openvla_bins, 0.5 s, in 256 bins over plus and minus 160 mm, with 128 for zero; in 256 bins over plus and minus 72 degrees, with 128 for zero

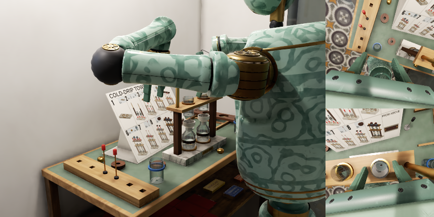R 169 -67 1385, -27 85 45, 57 -23 78, 65. L -30 -42 1088, -12 92 37, 56 -24 79, 65. Base. Camera 564, -2 -96 -27

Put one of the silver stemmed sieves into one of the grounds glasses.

129 92 117 128 128 128 150 128 128 128 128 128 128 150 128 128 128
